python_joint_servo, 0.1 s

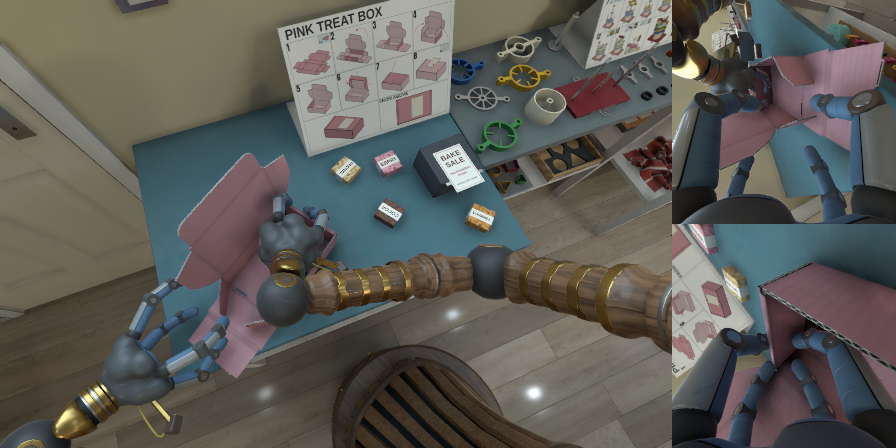R joints 25 25 -75 107 -28 -112 -31, 661 -107 57, 57 -52 -64, 47 84 -27, 40, tips 0 -30 179, 30 0 179, 0 30 179, -34 1 179. L joints 40 15 -25 97 76 -107 -30, 613 169 84, 6 -91 -41, -73 24 -64, 129, tips 0 62 178, 59 0 178, 0 -87 180, -59 0 179. Torso joints 361. Base. Camera 388 53 763, 26 -28 -93, -71 -71 2
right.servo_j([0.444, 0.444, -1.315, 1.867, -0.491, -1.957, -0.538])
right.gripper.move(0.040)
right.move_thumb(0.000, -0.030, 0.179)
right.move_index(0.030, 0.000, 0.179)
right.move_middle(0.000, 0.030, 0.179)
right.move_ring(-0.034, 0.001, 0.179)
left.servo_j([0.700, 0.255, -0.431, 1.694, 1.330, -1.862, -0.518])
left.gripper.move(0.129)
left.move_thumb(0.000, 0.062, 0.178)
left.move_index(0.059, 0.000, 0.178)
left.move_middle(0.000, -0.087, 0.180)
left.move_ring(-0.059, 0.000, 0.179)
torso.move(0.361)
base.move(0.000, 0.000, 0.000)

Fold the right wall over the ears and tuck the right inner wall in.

right.servo_j([0.432, 0.446, -1.299, 1.840, -0.443, -1.961, -0.556])
right.gripper.move(0.025)
right.move_thumb(0.000, -0.025, 0.177)
right.move_index(0.033, -0.009, 0.180)
right.move_ring(0.009, 0.021, 0.153)
left.servo_j([0.698, 0.257, -0.431, 1.693, 1.331, -1.862, -0.516])
left.gripper.move(0.109)
left.move_thumb(0.000, 0.065, 0.179)
left.move_index(0.064, 0.000, 0.179)
left.move_middle(0.000, -0.064, 0.178)
left.move_ring(-0.065, 0.000, 0.179)
torso.move(0.360)
